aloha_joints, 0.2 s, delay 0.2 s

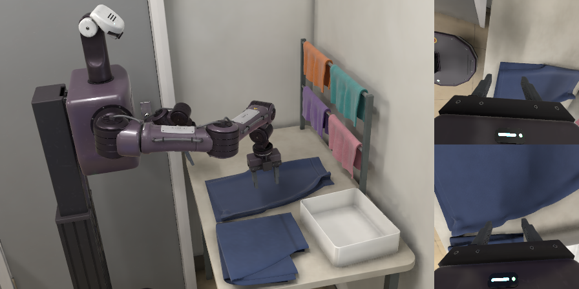R joints 84 13 -95 69 -78 -5 55, 558 -37 103, 7 3 -100, 100 0 7, 65. L joints -20 12 -13 139 -6 -103 -61, 359 182 120, 28 6 -96, 95 11 28, 65. Torso joints 759. Base. Camera 155 -1503 1081, 14 87 -47, 98 -19 -7
[-0.348, 0.212, -0.221, 2.433, -0.100, -1.789, -1.062, 0.59, 1.469, 0.231, -1.659, 1.201, -1.359, -0.094, 0.963, 0.59, 0.759, 0.000, 0.000, 0.000]

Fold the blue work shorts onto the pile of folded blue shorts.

[-0.283, 0.021, -0.129, 2.353, -0.059, -1.822, -1.283, 0.59, 1.494, 0.193, -1.730, 1.148, -1.323, -0.030, 0.964, 0.59, 0.758, 0.000, 0.000, 0.000]
